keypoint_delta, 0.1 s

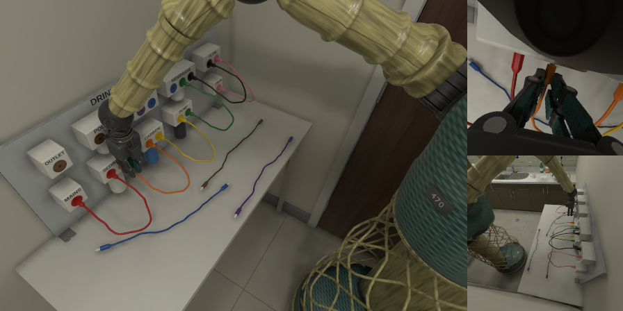R -304 702 600, -7 100 6, 54 -1 84, 13. Base. Camera 867, 3 72 69, 100 -4 0

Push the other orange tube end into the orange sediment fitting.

R499501501491497520477498498 B500500500
